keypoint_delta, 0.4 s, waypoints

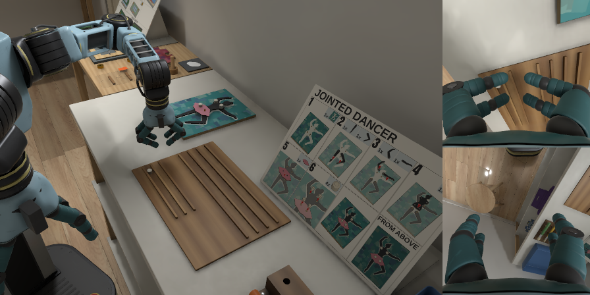R -227 411 290, 0 100 0, 61 0 80, 112, tips 19 -66 131, 19 66 131, -19 66 131, -19 -66 131. L -156 645 833, 0 100 1, 96 -1 27, 20, tips 19 18 109, 19 -18 109, -19 -18 109, -19 18 109. Base. Camera 711, 1 62 79, 100 -2 0

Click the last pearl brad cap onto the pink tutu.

R500500500500500500500500500 L481520438491500519505499477t500500500i500500500m500500500r500500500 B500500500
